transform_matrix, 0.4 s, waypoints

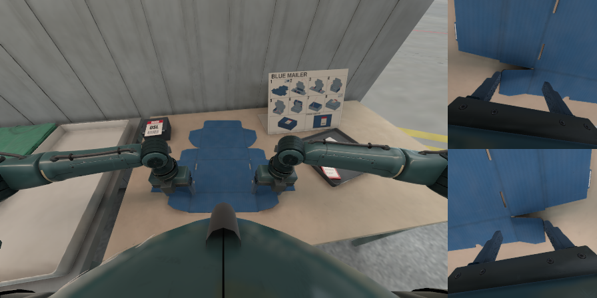R 360 -150 52, -1 9 -100, 1 -100 -9, 82. L 359 153 51, 1 -9 -100, 1 -100 9, 82. Base. Head 0 47. Camera 108 0 538, 68 0 -73, 0 -100 0
right matrix: 1.000 0.008 -0.013 0.360 0.009 -0.996 0.090 -0.150 -0.012 -0.090 -0.996 0.052; gripper: 0.082
left matrix: 1.000 0.010 0.010 0.359 0.011 -0.996 -0.086 0.153 0.009 0.086 -0.996 0.051; gripper: 0.082
base: 0.000 0.000 0.000
head: -0.002 0.819

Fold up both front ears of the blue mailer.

right matrix: 1.000 0.009 -0.009 0.358 0.011 -0.982 0.191 -0.102 -0.007 -0.191 -0.982 0.086; gripper: 0.066
left matrix: 1.000 0.007 0.011 0.358 0.009 -0.981 -0.193 0.104 0.009 0.193 -0.981 0.086; gripper: 0.066
